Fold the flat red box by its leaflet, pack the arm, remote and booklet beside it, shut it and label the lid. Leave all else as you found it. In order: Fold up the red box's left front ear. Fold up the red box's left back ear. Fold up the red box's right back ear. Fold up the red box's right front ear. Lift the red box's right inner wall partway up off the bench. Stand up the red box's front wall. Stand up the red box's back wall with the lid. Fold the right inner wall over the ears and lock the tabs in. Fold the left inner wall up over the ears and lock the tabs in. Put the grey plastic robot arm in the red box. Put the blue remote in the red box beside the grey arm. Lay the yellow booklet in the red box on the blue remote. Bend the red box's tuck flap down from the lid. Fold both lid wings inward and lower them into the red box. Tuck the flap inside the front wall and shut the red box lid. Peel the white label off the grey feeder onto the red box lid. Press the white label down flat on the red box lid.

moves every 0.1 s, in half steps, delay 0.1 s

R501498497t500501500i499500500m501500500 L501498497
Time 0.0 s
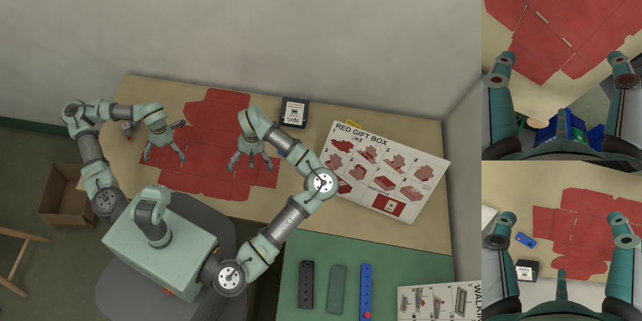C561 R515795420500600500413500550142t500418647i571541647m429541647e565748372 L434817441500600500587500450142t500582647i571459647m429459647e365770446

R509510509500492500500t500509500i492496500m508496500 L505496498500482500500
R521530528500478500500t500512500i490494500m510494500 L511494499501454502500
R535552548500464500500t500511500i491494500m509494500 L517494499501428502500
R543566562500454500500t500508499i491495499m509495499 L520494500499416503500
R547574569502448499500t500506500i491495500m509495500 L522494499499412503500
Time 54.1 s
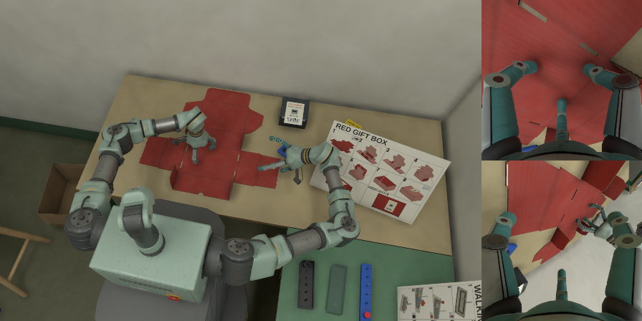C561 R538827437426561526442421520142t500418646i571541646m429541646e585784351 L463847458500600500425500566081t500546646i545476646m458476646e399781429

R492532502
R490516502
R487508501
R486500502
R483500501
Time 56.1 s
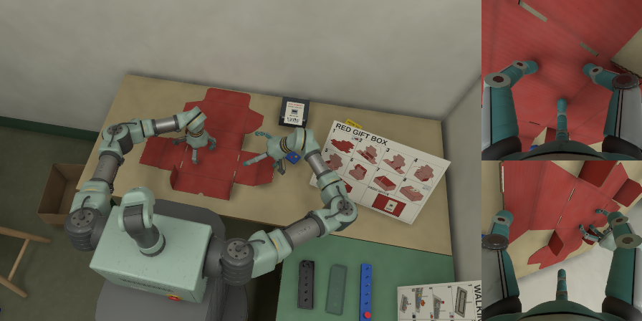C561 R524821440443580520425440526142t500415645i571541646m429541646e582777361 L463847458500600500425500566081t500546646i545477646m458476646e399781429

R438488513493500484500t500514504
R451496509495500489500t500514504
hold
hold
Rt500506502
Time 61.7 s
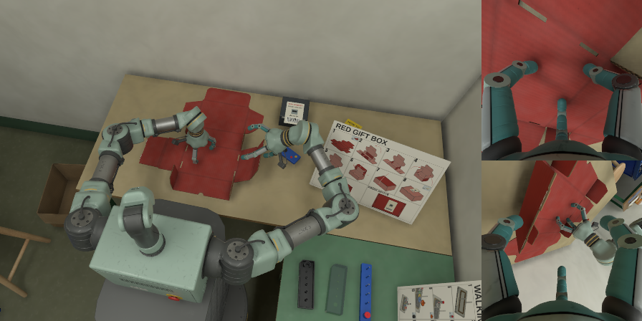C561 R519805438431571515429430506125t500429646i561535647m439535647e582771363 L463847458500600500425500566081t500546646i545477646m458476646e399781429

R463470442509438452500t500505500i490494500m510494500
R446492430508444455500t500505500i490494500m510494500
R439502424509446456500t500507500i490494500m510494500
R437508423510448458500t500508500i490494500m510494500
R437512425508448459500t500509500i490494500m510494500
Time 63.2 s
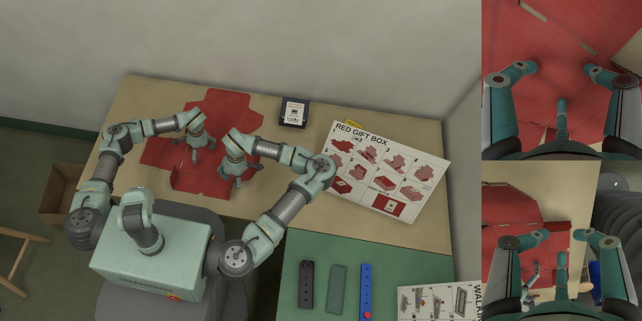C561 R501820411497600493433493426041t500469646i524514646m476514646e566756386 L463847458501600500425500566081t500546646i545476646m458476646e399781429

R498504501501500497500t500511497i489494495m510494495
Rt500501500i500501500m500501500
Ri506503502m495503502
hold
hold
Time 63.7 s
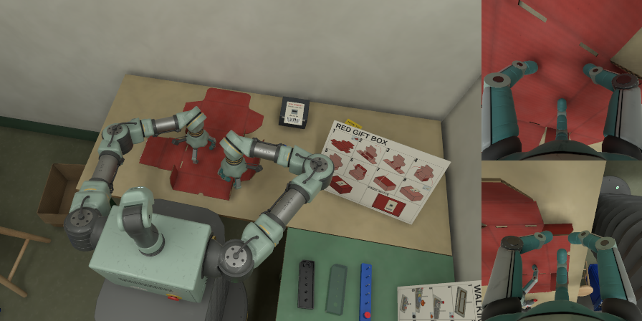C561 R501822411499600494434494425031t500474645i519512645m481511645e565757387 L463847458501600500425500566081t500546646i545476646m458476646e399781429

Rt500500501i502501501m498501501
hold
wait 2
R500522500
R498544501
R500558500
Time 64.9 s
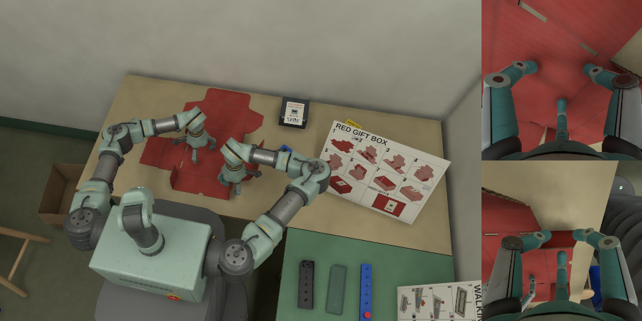C561 R500834411499600493434494425040t500472647i525514647m476514647e564765387 L463847458501600500425500566081t500546646i545476646m458476646e399781429

hold
hold
hold
R498498501t500505500i495497500m505497500
hold
Rt500505500i495497500
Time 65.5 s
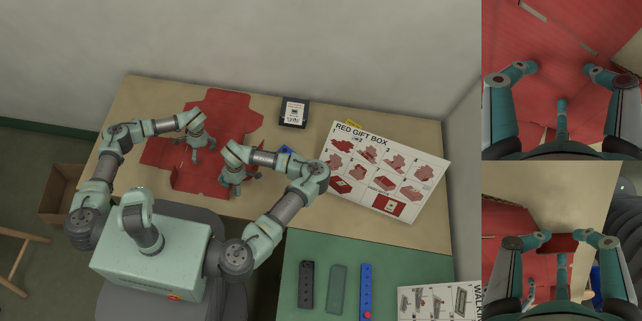C561 R501836411499600494434494425038t500473647i524513647m477514647e564766387 L463847458501600500425500566081t500546646i545476646m458476646e399781429

Rt500505500i495497500m505497500
Rt500505500i495497500m505497500
Rt500505500i495497500m505497500
Rt500505500i495497500m505497500
Rt500505500i495497500m505497500
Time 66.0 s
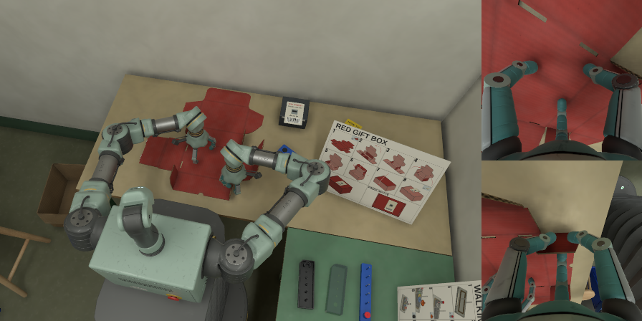C561 R501836411499600494434494425020t500482647i516509647m484509647e564766387 L463847458501600500425500566081t500546646i545476646m458476646e399781429

Rt500505500i495497500m505497500
Rt500505500i494497500m505497500
Rt500505500i494497500m505497500
Rt500505499i494497499m501499499
Rt500502499i497499498m503498498
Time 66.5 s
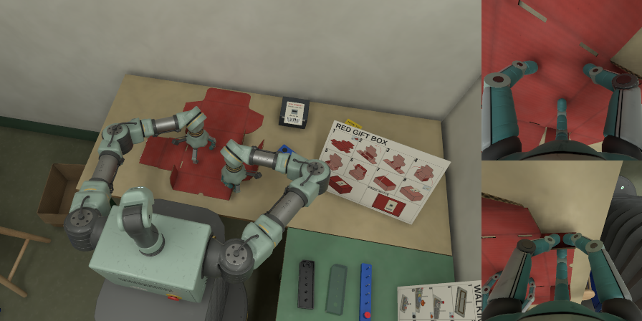C561 R500836411499600494434494425006t500489647i509505648m490506648e564766387 L463847458501600500425500566081t500546646i545476646m458476646e399781429

Rt500505497i492496495m510494494
Rt500509495i487493491m517490490
Rt500512493i484492489m519489487
R497498499i485493490m518490488
R496498500i485494491
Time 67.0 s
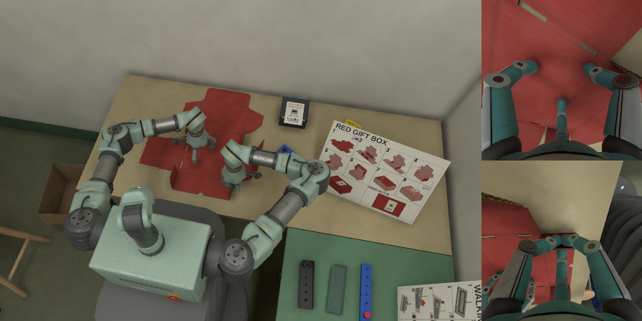C561 R500836411499600494434494425001t500491646i506502646m491505647e564766387 L463847458501600500425500566081t500546646i545476646m458476646e399781429

Ri485495491m517490489
R496498500
hold
R496498500
hold
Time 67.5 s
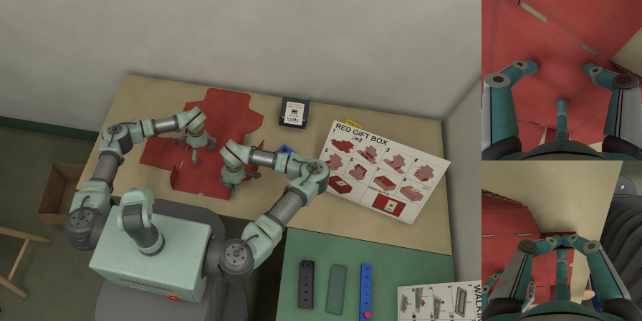C561 R500836411499600494434494425000t500492646i506502646m491505647e564766387 L463847458501600500425500566081t500546646i545476646m458476646e399781429

R496498500
R496498502
R496498502
R496494506498500501500i485496492
R495488513496500502500
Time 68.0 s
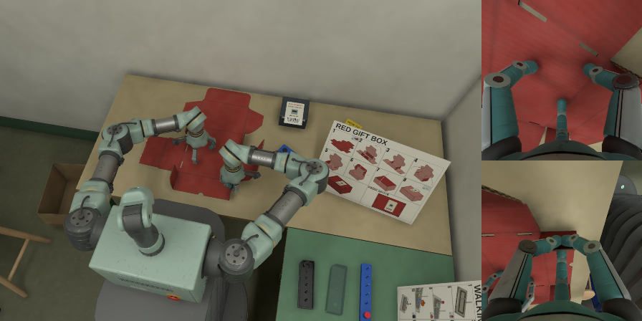C561 R499836412499600494434494425000t500492645i506502646m491505647e563766388 L463847458501600500425500566081t500546646i545476646m458476646e399781429

R497484523
R498480534494500501500
R499480542494500501500
R500482548492500502500t499510495m517488488
R502484552492500502500i485496492m518487487
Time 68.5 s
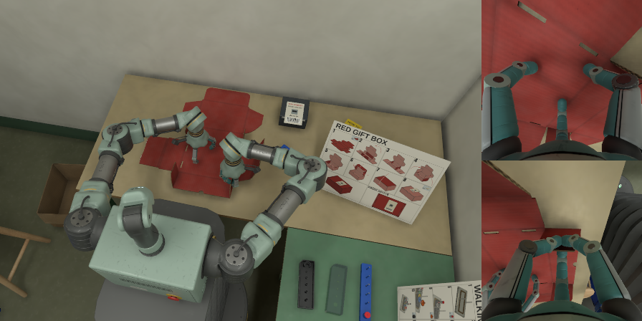C561 R499834416498599490434491425000t500493645i506503646m491506647e561765390 L463847458501600500425500566081t500546646i544476646m457476646e399781429

R503488556492500502500i485492489
R504494557492500502500t500509494m517487487
R506504557493500503500
R507508549495500502500i485493490
R506510537m516487488
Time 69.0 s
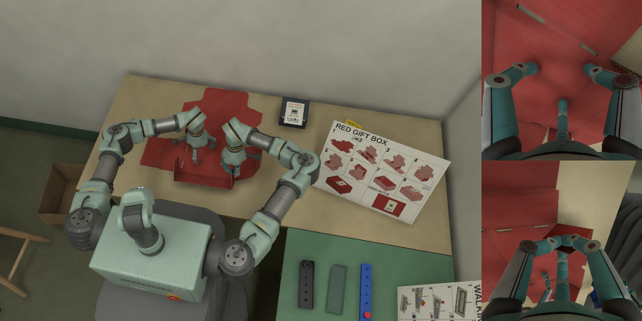C561 R500832426497598482434485426000t500493645i507502645m492506647e556763394 L463847458501600500425500566081t500546647i543475646m455477646e399781429

R504508523t500510495
R501504511500500500500
hold
R499502503
hold
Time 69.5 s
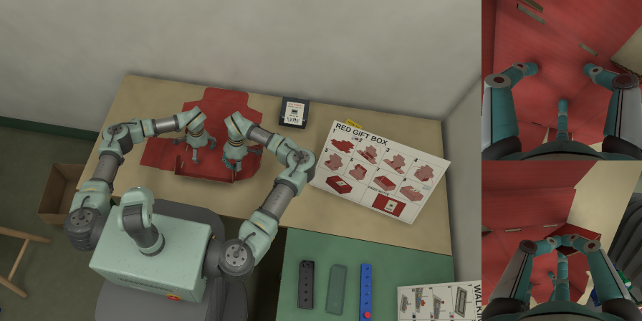C561 R501833431496598480435482427000t500493645i507501645m493506646e554763395 L463847458501600500425500566081t500546647i543475646m455477646e399781429

hold
R498500496502500499500t500505498i492497496m508493495
R499496487504500498500t500500499i499500500m501500500
R496494477505500498500t500499500i501501500m499501500
R497492469506500499500t500497500i502501500m498501500
R495492465506500499500t500496500i503501499m496500499
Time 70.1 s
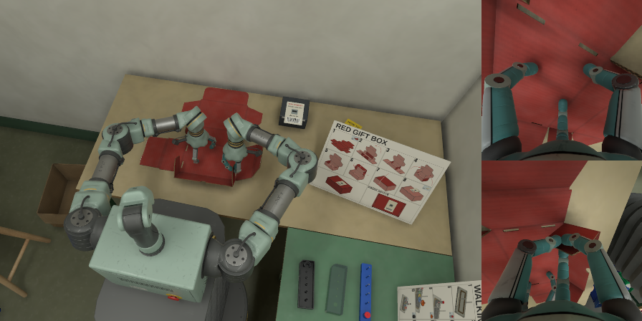C561 R501833429496598482434484426004t500491646i508503646m492509647e555763395 L463847458501600500425500566081t500546647i543475646m455477646e399781429

R497492464506500499500t500492500i508505500m492502499
R497496464505502498500t500484501i515510501m486506500
R498498466505500498500t500479501i520514501m480510500
R497500470t500474501i523515501m477512501
R499498474502500499500t500475500i522514500m478512500
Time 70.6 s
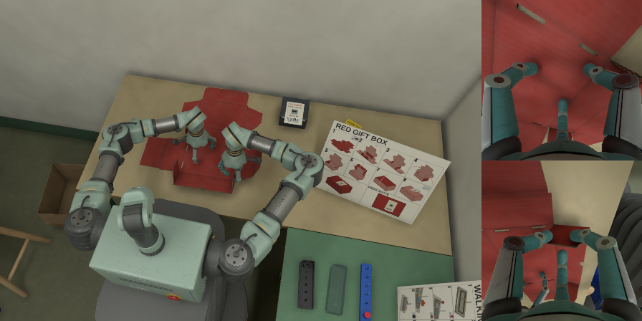C561 R500832422497599487434489426041t500471647i525513646m475515647e559763392 L463847458501600500425500566081t500546647i543475646m455477646e399781429

R496478482
R491456484502502499500
R480444485506508499500m496502500
R470448478511516499500i502501500
R461466476517524499500
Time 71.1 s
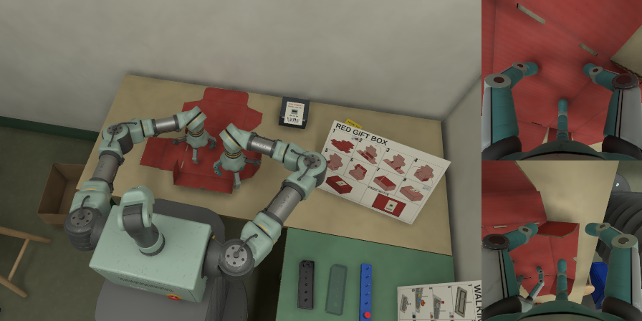C561 R498825418497599490432491427083t500450646i543525646m457525647e561760391 L463847458501600500425500566081t500546647i543475646m455477646e399781429

R456484476521530497500
R452498476523534496500
R450506477523534498500
R447510480523534498500
R445516486523534498500e452518531
